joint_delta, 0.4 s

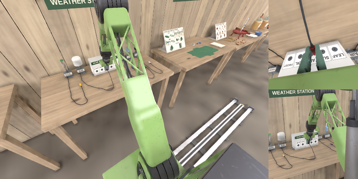R joints 8 40 100 8 21 -15, 946 -119 76, 34 0 -94, 0 100 0, 14. Torso joints 563. Base. Camera 10 149 670, 62 -40 -68, -54 -84 0

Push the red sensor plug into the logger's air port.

R500500500498500502486 B500470500
